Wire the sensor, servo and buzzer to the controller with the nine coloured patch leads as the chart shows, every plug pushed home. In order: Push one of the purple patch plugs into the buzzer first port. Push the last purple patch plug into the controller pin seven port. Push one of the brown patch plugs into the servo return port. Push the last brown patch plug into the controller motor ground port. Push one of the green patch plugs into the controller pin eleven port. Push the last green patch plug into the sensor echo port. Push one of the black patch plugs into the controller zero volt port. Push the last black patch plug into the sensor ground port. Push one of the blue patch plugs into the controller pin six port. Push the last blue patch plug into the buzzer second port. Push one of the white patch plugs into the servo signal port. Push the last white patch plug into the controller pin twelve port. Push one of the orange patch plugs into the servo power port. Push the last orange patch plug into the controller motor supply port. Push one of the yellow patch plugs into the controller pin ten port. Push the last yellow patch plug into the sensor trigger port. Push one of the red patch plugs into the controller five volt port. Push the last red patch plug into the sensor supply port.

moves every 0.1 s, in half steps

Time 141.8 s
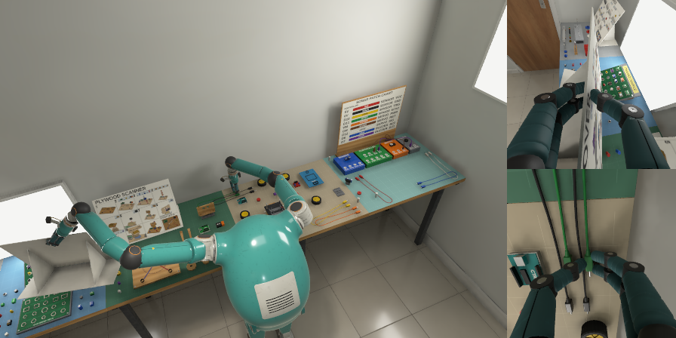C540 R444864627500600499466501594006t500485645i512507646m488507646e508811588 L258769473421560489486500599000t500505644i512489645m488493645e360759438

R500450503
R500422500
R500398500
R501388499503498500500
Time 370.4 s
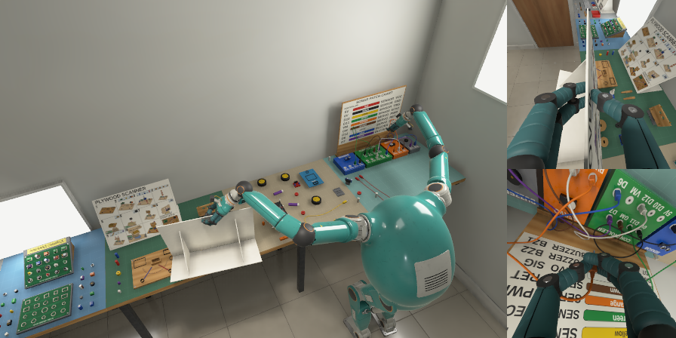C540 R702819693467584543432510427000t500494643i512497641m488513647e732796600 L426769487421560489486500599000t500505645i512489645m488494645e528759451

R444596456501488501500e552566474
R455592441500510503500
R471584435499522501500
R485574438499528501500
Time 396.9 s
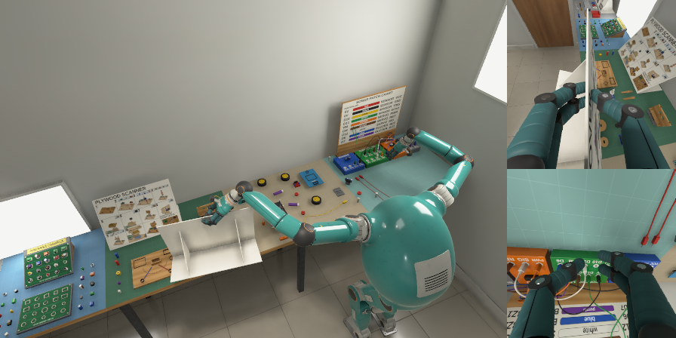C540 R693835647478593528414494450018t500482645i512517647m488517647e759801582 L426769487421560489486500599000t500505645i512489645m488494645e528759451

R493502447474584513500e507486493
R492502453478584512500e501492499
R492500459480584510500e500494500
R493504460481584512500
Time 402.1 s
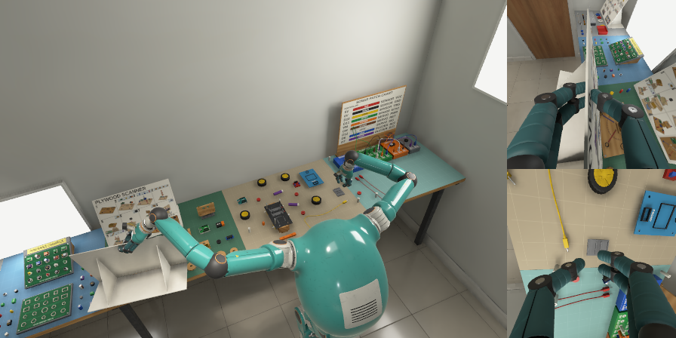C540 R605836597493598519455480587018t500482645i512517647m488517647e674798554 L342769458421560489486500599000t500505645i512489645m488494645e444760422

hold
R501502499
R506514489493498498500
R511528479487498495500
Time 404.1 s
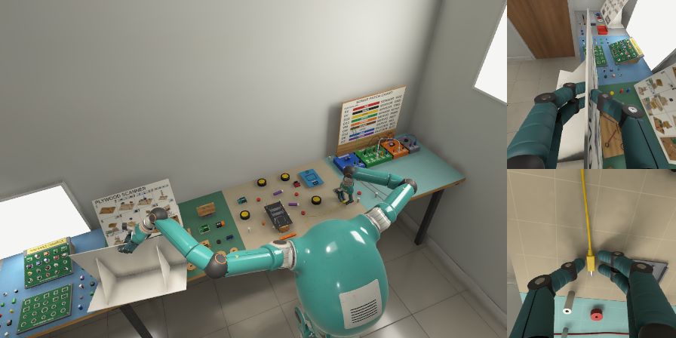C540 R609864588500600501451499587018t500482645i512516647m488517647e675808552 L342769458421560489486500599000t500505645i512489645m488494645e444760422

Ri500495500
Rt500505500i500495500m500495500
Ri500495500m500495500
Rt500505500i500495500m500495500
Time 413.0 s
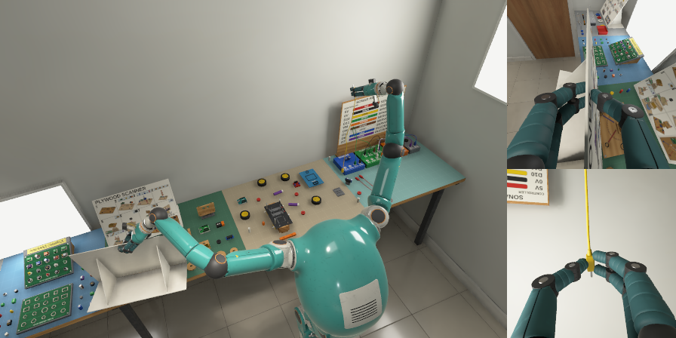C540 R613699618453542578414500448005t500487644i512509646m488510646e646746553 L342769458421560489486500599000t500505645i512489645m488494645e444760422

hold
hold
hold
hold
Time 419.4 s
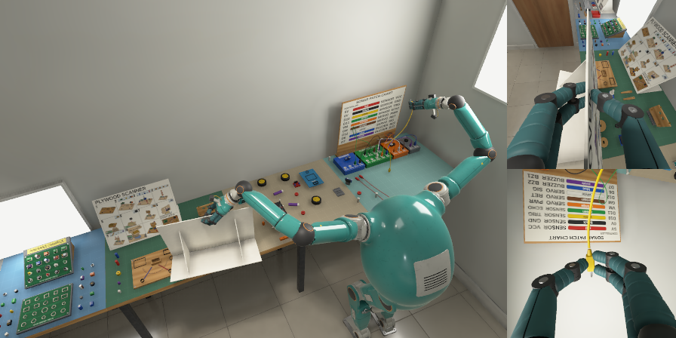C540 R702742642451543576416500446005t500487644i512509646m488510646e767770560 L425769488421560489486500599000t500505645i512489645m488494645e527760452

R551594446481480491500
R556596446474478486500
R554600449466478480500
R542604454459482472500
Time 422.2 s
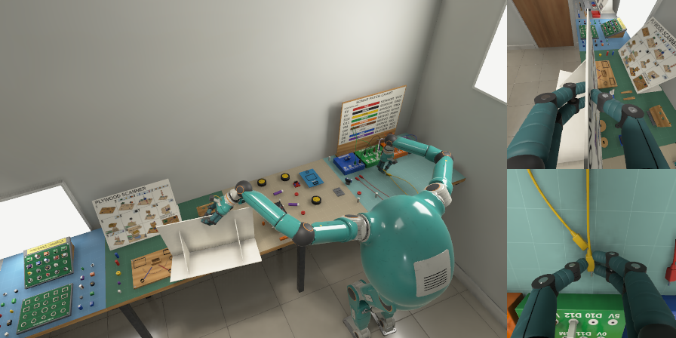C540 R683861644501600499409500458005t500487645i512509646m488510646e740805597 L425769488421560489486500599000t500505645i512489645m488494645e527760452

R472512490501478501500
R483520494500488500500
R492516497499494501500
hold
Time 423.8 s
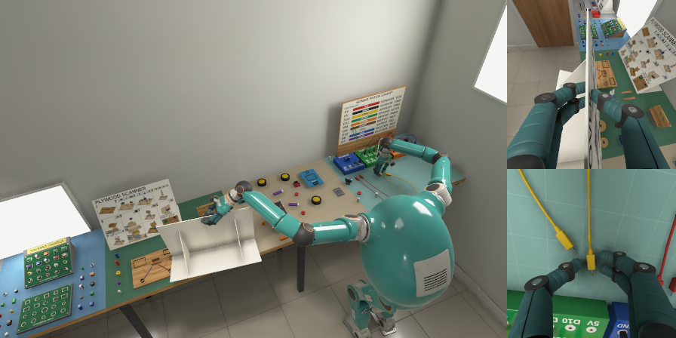C540 R679864643500600499415500448025t500478645i512520646m488519646e738807598 L425769487421560489486500599000t500505645i512489645m488494645e527760452

hold
R500498500
hold
hold
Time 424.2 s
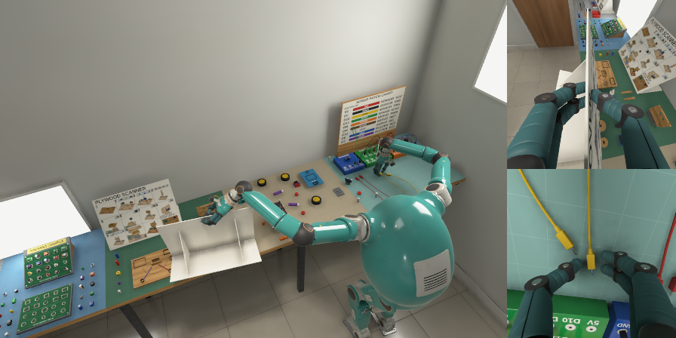C540 R679863643500600499415500448026t500478645i512521646m488521646e738807598 L425769487421560489486500599000t500505645i512489645m488494645e527760452

R500496500500502500500
R501482499504510502500
R501468499507520505500
R501466499511538509500
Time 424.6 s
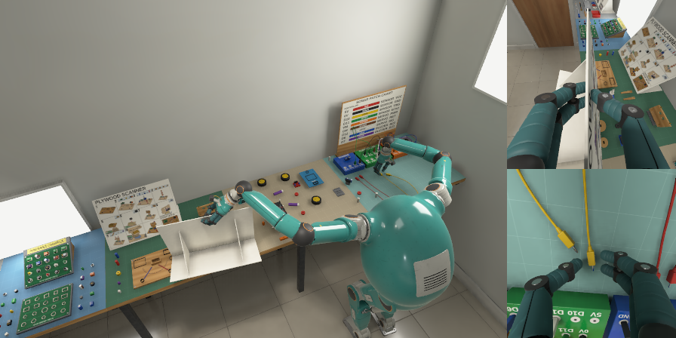C540 R679860643499600502411500454026t500478645i512521646m488521646e739805597 L425769488421560489486500599000t500505645i512489645m488494645e527760452

R500470497516558512500
R503474494519572518500
R502480493520578525500
R500486494518580529500
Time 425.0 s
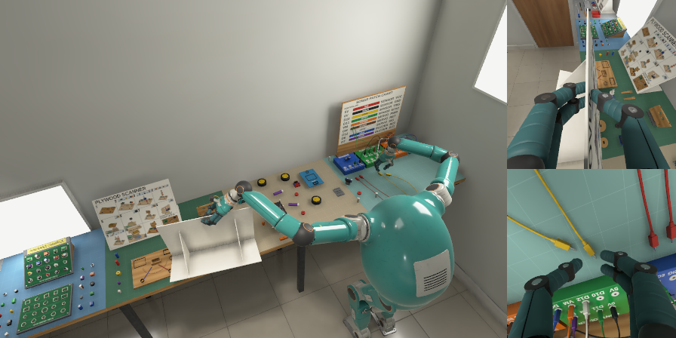C540 R679854642491598519401490502026t500478645i512521646m488521646e747803592 L425769487421560489486500599000t500505645i512489645m488494645e527760452

R500490494514580533500e541484468
R500496494514580539500
R500500494512578543500
R502502493509576546500
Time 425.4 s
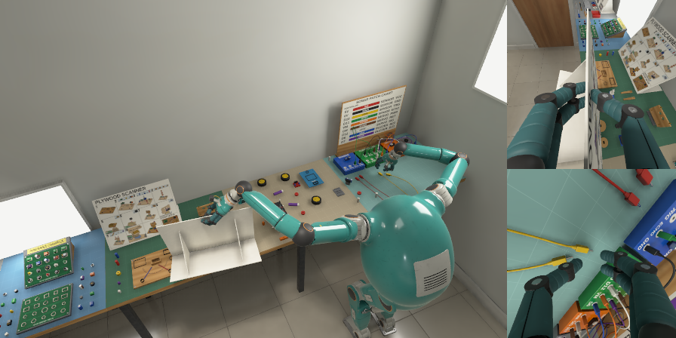C540 R679853642483592536419466548026t500478645i512521646m488521646e756800585 L425769487421560489486500599000t500505645i512489645m488494645e527760452

R502502493507574550500
R500502494507570553500
R500502494506568557500
R502504496504566561500
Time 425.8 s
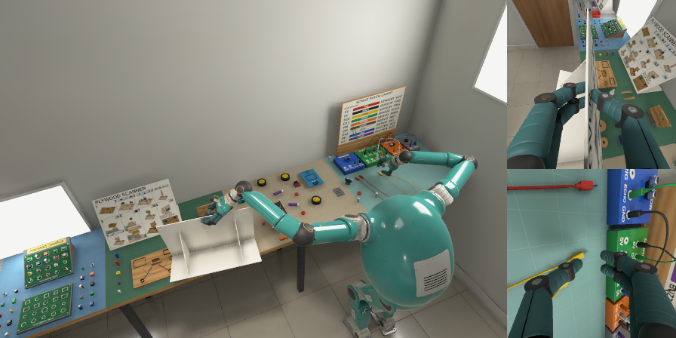C540 R678852641473579556480439577026t500478645i512521646m488521646e762800578 L425769487421560489486500599000t500505645i512489645m488494645e527760452

R502504496501562564500
R500504497499558568500
R499506496499554568500
R500506497498546561500e515546475
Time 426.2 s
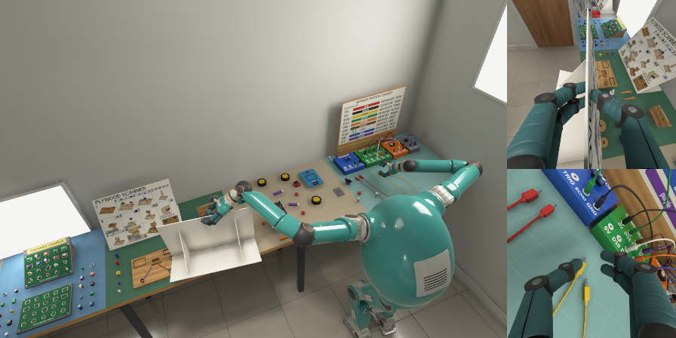C540 R678853640466562570543444571026t500478645i512521646m488521646e767806572 L425769487421560489486500599000t500505645i512489645m488494645e527760452

R500504497497536554500
R500504497498526542500
R501506499499518528500
R501504501499510514500
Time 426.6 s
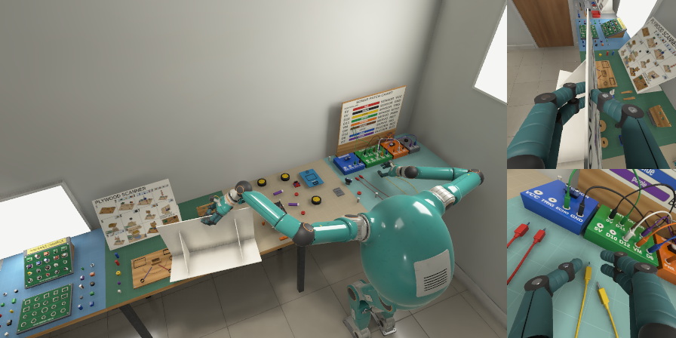C540 R678854640463552577572464559026t500478645i512521646m488521646e769816567 L425769487421560489486500599000t500505645i512489645m488494645e527760452

hold
hold
hold
R503512500
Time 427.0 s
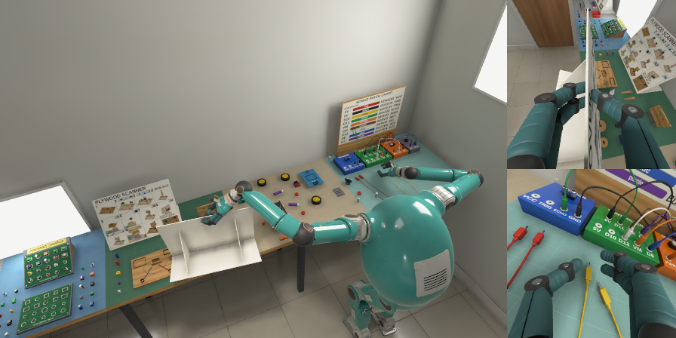C540 R678854640463551578574465558026t500478645i512521646m488521646e769817567 L425769487421560489486500599000t500505645i512489645m488494645e527760452

R506524500501498499500t500508497i500494498m500494498
R507532502t500502500i500497500m500497500
R506532503501498501500t500507498i500494499m500494499e500516492
R503528503t500517493i500486495m500486495
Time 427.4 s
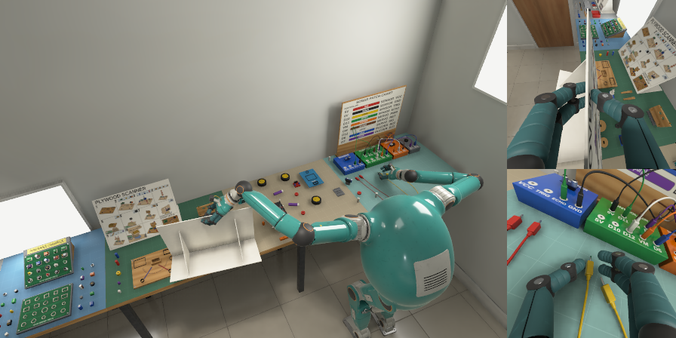C540 R679861641462551577573465559016t500483644i512516646m488516646e769821565 L425769487421560489486500599000t500505645i512489645m488494645e527760452

R501522501t500502500i500498500m500498500
R500516500t500511496i500491497m500491497
R500512500t500490505i500507503m500507503
R503508500t500490505m500506503
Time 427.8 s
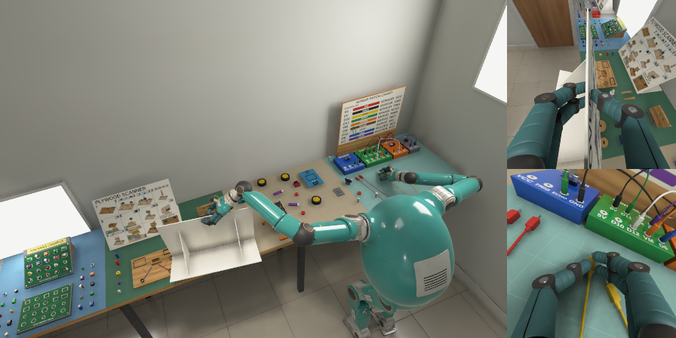C540 R679863641461550578573465559002t500492641i512509644m488511644e768824564 L425769487421560489486500599000t500505645i512489645m488494645e527760452

R503506500499500499500t500486506m500507503
Rt500492503
Ri500502501m500501500
R500502500t500503501i500497501m500495500
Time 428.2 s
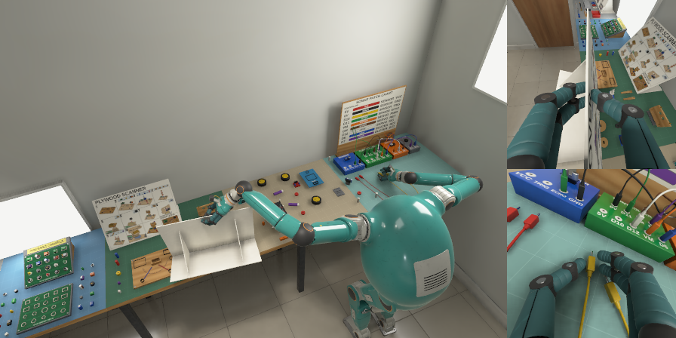C540 R679864641462551577573465559017t500483646i512517646m488518647e769823564 L425769487421560489486500599000t500505645i512489645m488494645e527760452

Rt500505500
Rt500505500i500495500m500494500
Rt500506500i500494500m500494500
Rt500506500i500494500m500494500
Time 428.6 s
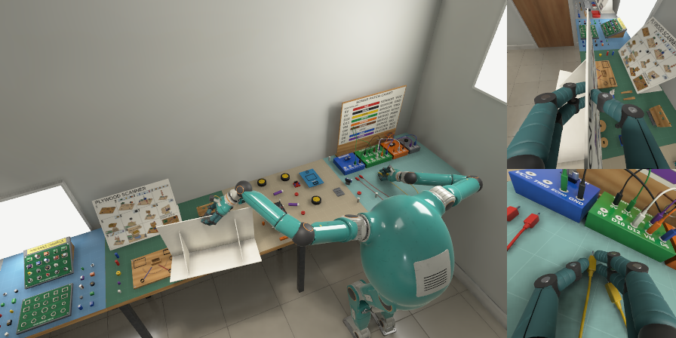C540 R679864641462551577573465559007t500488646i512512647m488512647e769823564 L425769487421560489486500599000t500505645i512489645m488494645e527760452

Rt500500499i500494500m500499500
Rt500499499i500494500m500499499
Rt500509496i500495497m500491496
Rt500522490i500487493m500482492
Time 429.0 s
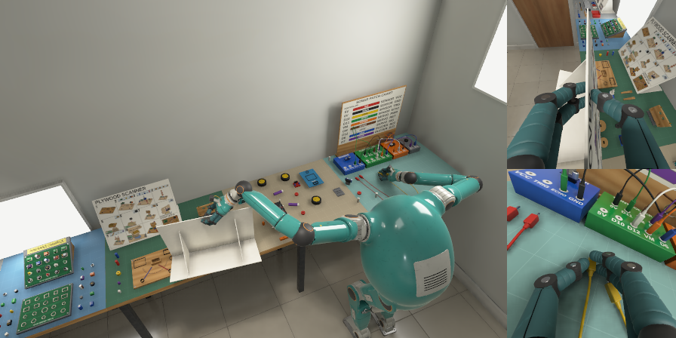C540 R679864641462551577573465559003t500488646i512505647m488512647e769823564 L425769488421560489486500599000t500505645i512489645m488494645e527760452

Rt500532481i500480487m500474487
R500496500t500532479i500481488m500470484
R500478500t500529481m500468483
R500456500502494496500t500527482i500486492m500467482
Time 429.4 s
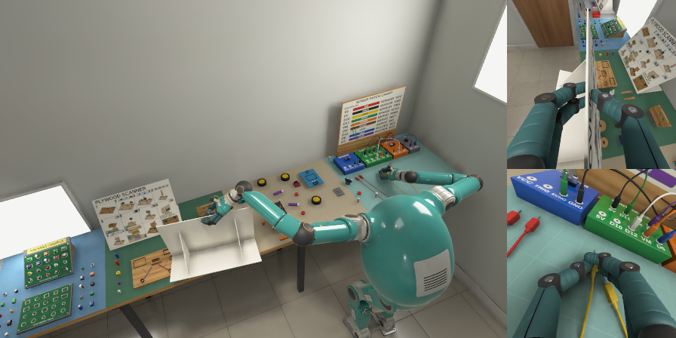C540 R679861641462551577572464559000t500495644i512498642m488513648e769822565 L425769488421560489486500599000t500505645i512489645m488494645e527760452

R503436500505478479500
R504426502510462461500
R504430502515452446500
R506442503520446436500
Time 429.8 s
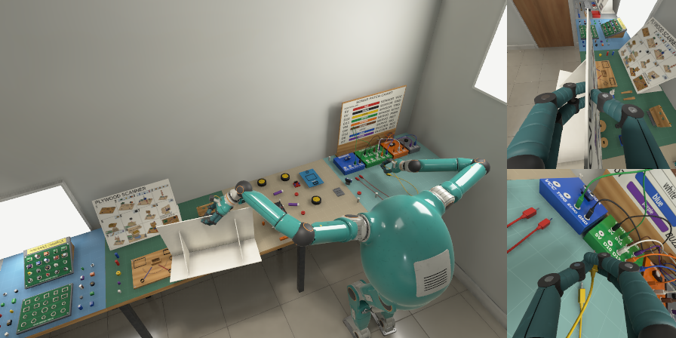C540 R680848641458556571544444570000t500494644i512498642m488513648e770796568 L425769487421560489486500599000t500505645i512489645m488494645e527760452

R507456505522444435500
R507468505522444435500
R506480503523446433500
R504492504523446430500
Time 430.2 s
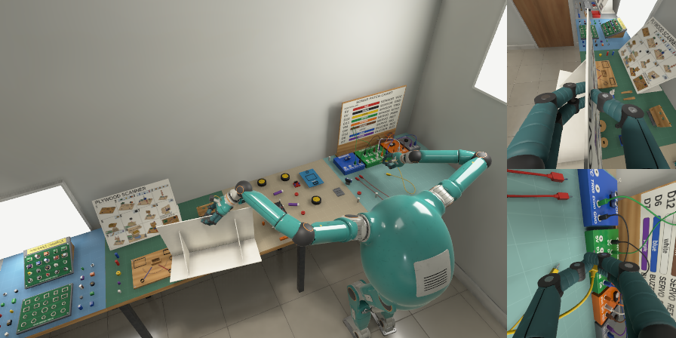C540 R681840641462567564474426562000t500494644i512498642m488513648e768786568 L425769487421560489486500599000t500505645i512489645m488494645e527760452

R501498507521450427500
R498500515518452424500
R493500534514454423500
R485500552510456421500t500526484m500466481
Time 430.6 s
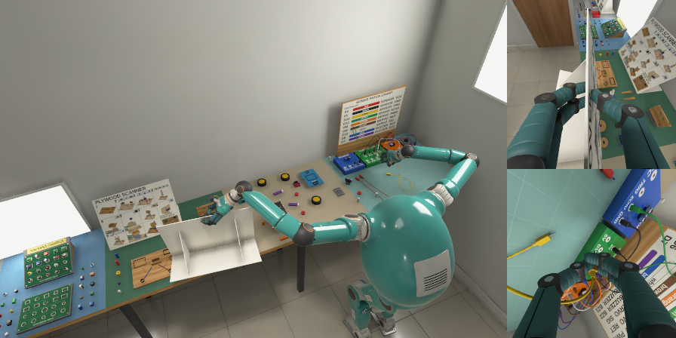C540 R681840647481577561420452536000t500494644i512498642m488513648e762795578 L425769487421560489486500599000t500505645i512489645m488494645e527760452

R477500572501462421500
R470504589494466422500
R467514586490472436500
R471524575490480453500t500529480m500469484
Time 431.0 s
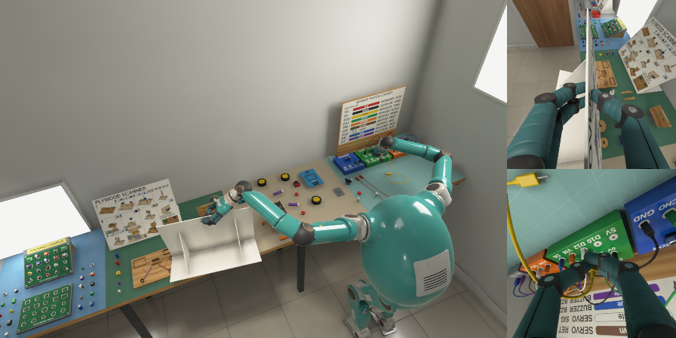C540 R676842662506583555401497516000t500494644i512497642m488513648e739804597 L425769488421560489486500599000t500505645i512489645m488494645e527760452

R483530550494488473500
R493530528498494489500
R499520511
R500508503501500499500
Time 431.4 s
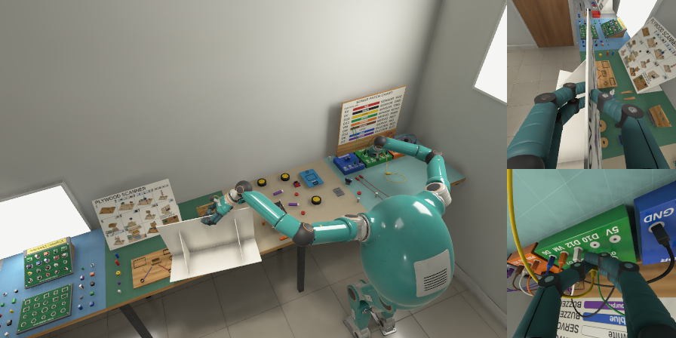C540 R674847669514584553401510510000t500495644i512497642m488514648e730806602 L425769488421560489486500599000t500505645i512489645m488494645e527760452

hold
hold
hold
hold
R501508501501500501500
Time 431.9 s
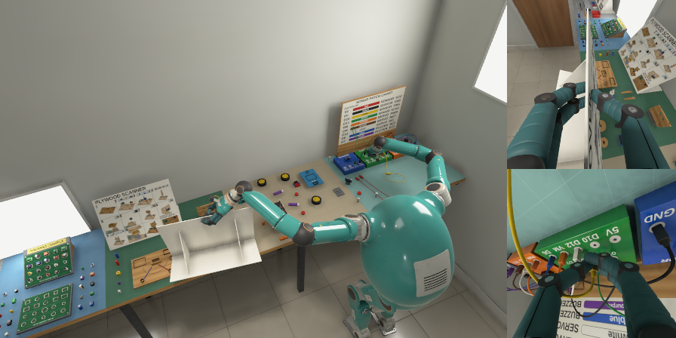C540 R674847669514584553401510511000t500495644i512497642m488514648e730806602 L425769487421560489486500599000t500505645i512489645m488494645e527760452

R501514501503500503500
R501514501e506500497
R501512501
R501512501
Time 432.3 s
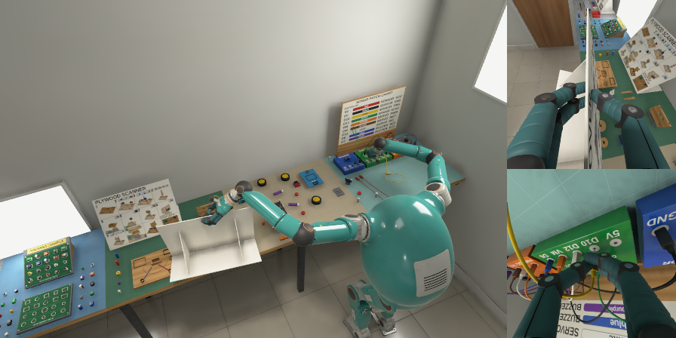C540 R674850670513583554401509511000t500495644i512497642m488514648e731807601 L425769487421560489486500599000t500505645i512489645m488494645e527760452

R500512500
R500508500
R501508499
hold
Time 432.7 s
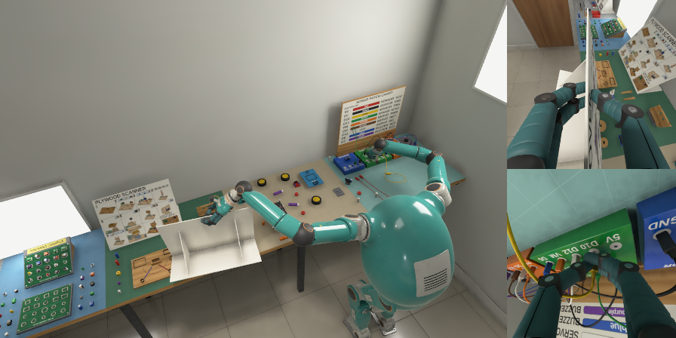C540 R674852670513583554401509511000t500495643i512497642m488514648e731808601 L425769487421560489486500599000t500505645i512489645m488494645e527760452

R501506501
hold
hold
R503514500
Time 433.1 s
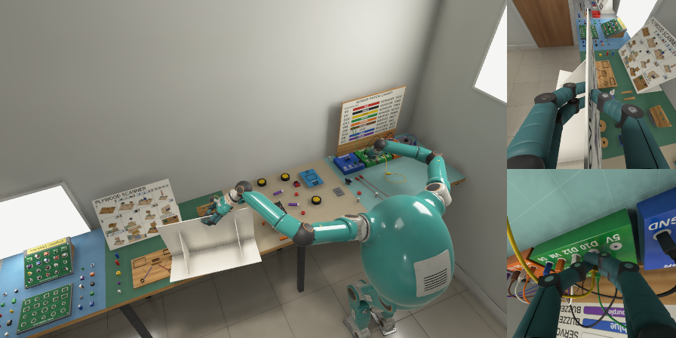C540 R674852670513583554401509511000t500495643i512498642m488514648e731808601 L425769487421560489486500599000t500505645i512489645m488494645e527760452

R503522500
R503526500
R503528500
R504534499
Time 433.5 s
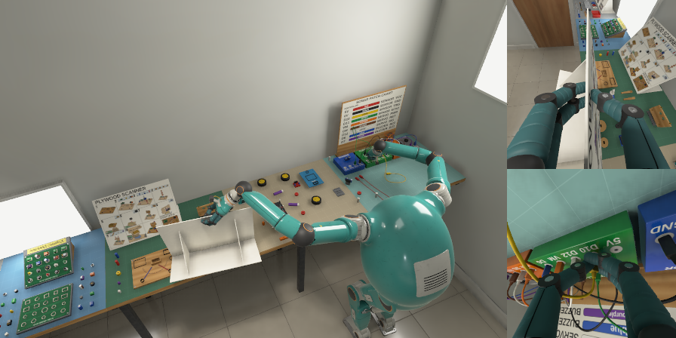C540 R674854670513582555401508511000t500496643i512498642m488514648e731809601 L425769487421561489486500599000t500505645i512489645m488494645e527760452

R504538499
R503530500
R503530500
hold
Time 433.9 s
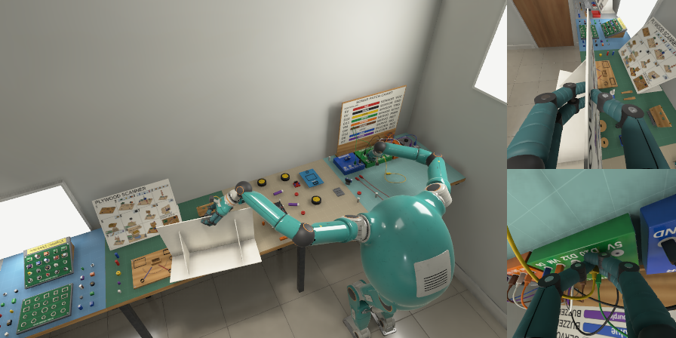C540 R674855670513582556401508511000t500496642i512498642m488514648e731809601 L425769487421561489486500599000t500505645i512489645m488494645e527760452

hold
hold
R503528500
R503522500
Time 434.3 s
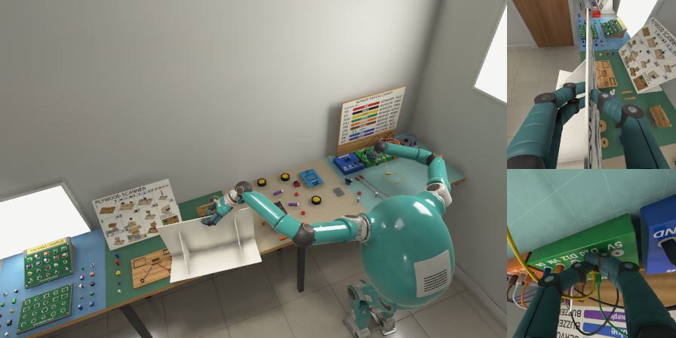C540 R674855670513582556401508511000t500496642i512498642m488514648e731809601 L425769487421561489486500599000t500505645i512489645m488494645e527760452

R501516501
R501514501
hold
hold
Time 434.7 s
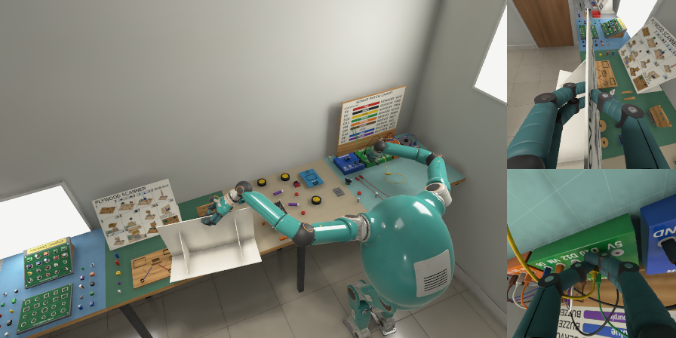C540 R674855670513582555401508511000t500496642i512498642m488514648e731809601 L425769487421560489486500599000t500505645i512489645m488494645e527760452

R500508500t500523485i500489493m500471485
R500502500t500509494i500501499m500483491
R501500501t500492502i500514504m500497497
R501496501t500486503i500518505m500502498
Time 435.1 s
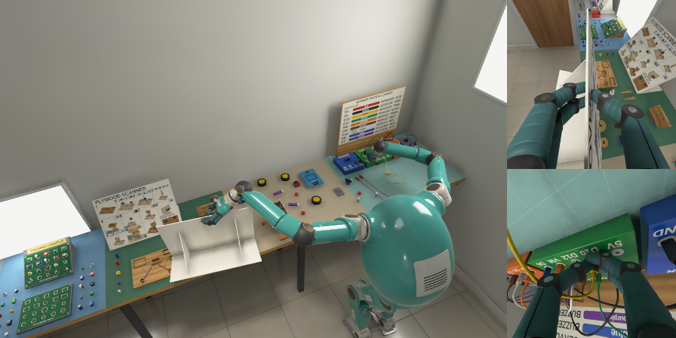C540 R674855670513583554401509511000t500495643i512501642m488515648e731809601 L425769488421560489486500599000t500505645i512489645m488494645e527760452

Rt500485503m500503498
R500494497t500487503i500513503
R499480487t500496501i500509502
R495460477501502504500
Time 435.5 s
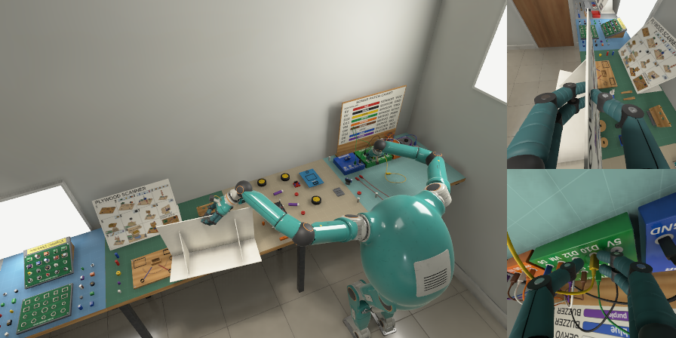C540 R674852669513583554401509511021t500480646i512517647m488518646e731808601 L425769487421560489486500599000t500505645i512489645m488494645e527760452

R495450459499510523500t500502499i500501500
R494454443495518545500i500499500
R510472448488526567500m500499501e581488456
R523490460480534580500i500498500e598490438
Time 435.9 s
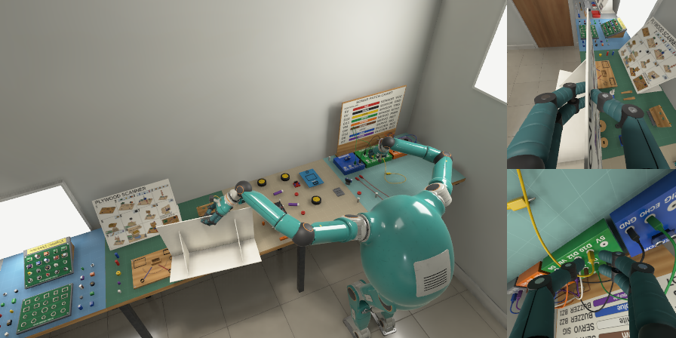C540 R673843659493586551405479523020t500482645i512518647m488518646e742805595 L425769487421560489486500599000t500505645i512489645m488494645e527760452

R534500466472536582500e600488426
R541500468465534583500
R544500465459532580500
R546500467454532574500
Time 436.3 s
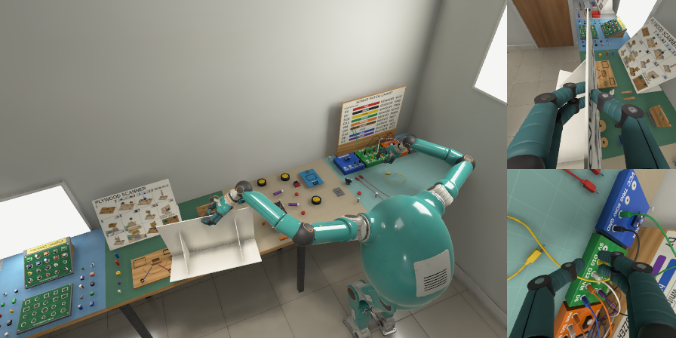C540 R680843651454580537440441554018t500482645i512517647m488517647e762801579 L425769487421560489486500599000t500505645i512489645m488494645e527760452

R548508467448528568500
R548516467444524564500
R545526470445520558500
R541538471448514550500
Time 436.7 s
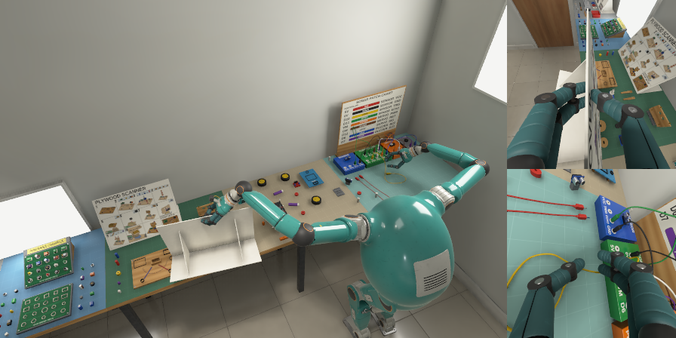C540 R689846643425562520481450585018t500482645i512517647m488517647e770800567 L425769487421560489486500599000t500505645i512489645m488494645e527760452

R530544476461508535500
R515544487476504519500
R505530493488500508500
hold
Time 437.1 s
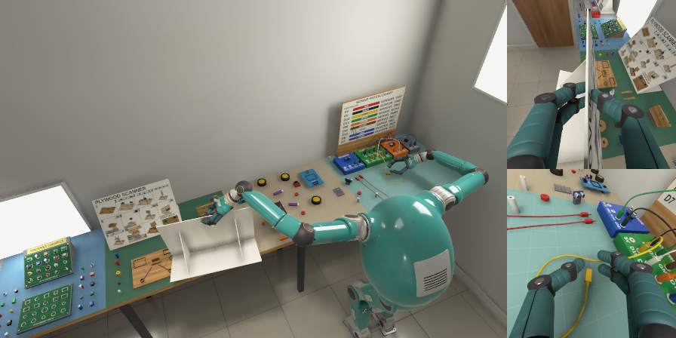C540 R693854639415551512493466594018t500482645i512517647m488517647e771811564 L425769487421560489486500599000t500505645i512489645m488494645e527760452

hold
hold
R501512504
R502524509
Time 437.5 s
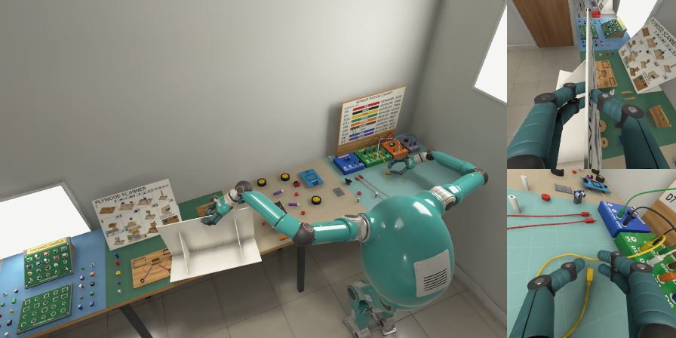C540 R693855639415551512492466594018t500482645i512517647m488517647e771812565 L425769487421560489486500599000t500505645i512489645m488494645e527760452

R502532511501498499500
R502534509
R501530504
R501522501
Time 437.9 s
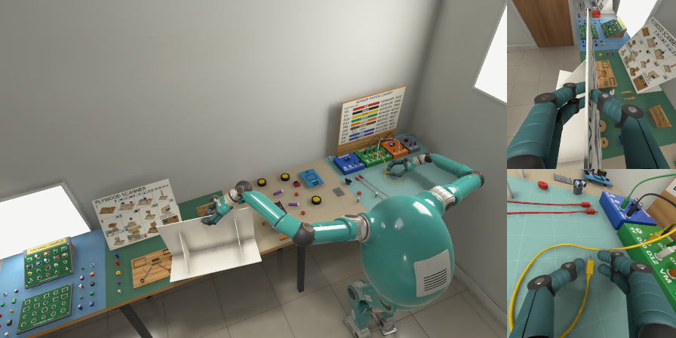C540 R693862641415552511491465593018t500482645i512517647m488517647e769818566 L425769488421560489486500599000t500505645i512489645m488494645e527760452

R501516501
R501510501
R500506500
hold
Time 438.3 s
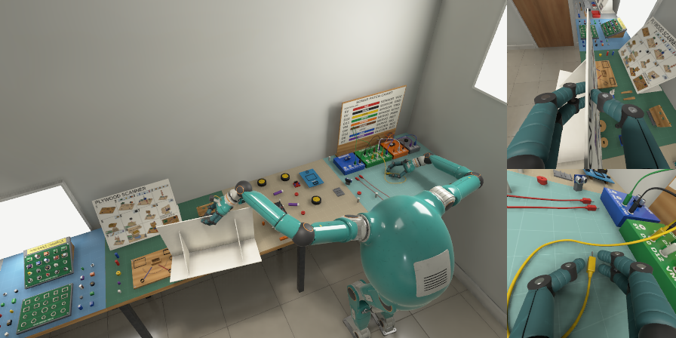C540 R693864641415552511491465593018t500482645i512517647m488517647e769819566 L425769487421560489486500599000t500505645i512489645m488494645e527760452

Rt500500501
hold
Rt500503501i500495500m500495500
Rt500504501i500494500m500494500
Rt500505500
Rt500505500i500494500m500494500
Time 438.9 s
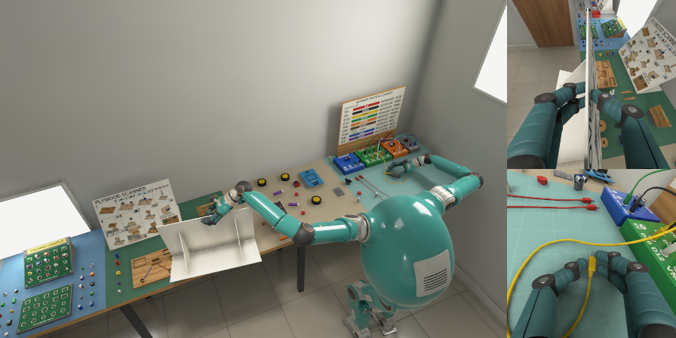C540 R693864641415552511491466593009t500486646i512512647m488513647e769819566 L425769487421560489486500599000t500505645i512489645m488494645e527760452

Rt500506500i500494500m500494500
Rt500501500i500494500m500499500
Rt500506497i500495498m500493497
Rt500518490i500487493m500483492
